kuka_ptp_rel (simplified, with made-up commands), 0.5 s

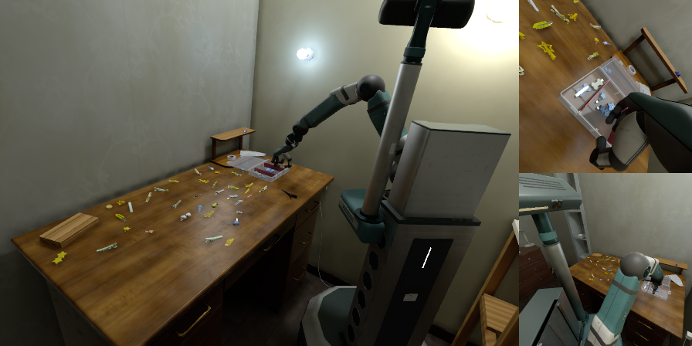R joints -41 31 103 20 -14, 473 373 795, -4 -23 -97, 59 78 -20, 15, tips 17 26 107, 17 69 108, 6 44 74. Torso joints 484. Base. Camera -823 637 1342, 91 -10 -41, -8 -99 8

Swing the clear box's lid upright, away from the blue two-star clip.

PTP_REL {A1 0.06, A2 2.43, A3 1.39, A4 -3.82, A5 -0.05}
GRIP(15.6)
